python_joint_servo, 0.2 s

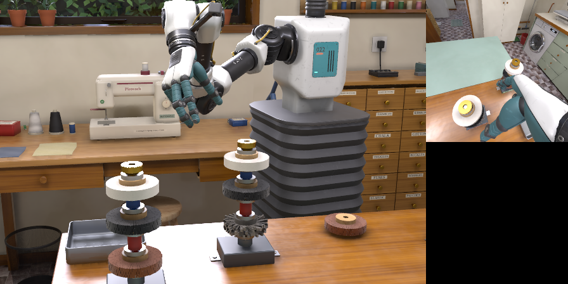R joints 53 52 82 46 -99 49, 533 -547 324, 23 43 -87, 69 -71 -17, 96, tips 15 -12 123, 23 106 124, 6 106 125, -10 40 66, -22 39 60. Torso joints 358. Base. Camera 1610 -899 551, -92 31 -25, 32 95 0
arm.servo_j([0.924, 0.914, 1.437, 0.808, -1.727, 0.854])
arm.gripper.move(0.096)
arm.move_thumb(0.015, -0.012, 0.123)
arm.move_index(0.023, 0.106, 0.124)
arm.move_middle(0.006, 0.106, 0.125)
arm.move_ring(-0.010, 0.040, 0.066)
arm.move_little(-0.022, 0.039, 0.060)
torso.move(0.358)
base.move(0.000, 0.000, 0.000)

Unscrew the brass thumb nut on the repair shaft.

arm.servo_j([0.974, 0.854, 1.387, 0.761, -1.772, 0.865])
arm.move_little(-0.021, 0.039, 0.060)
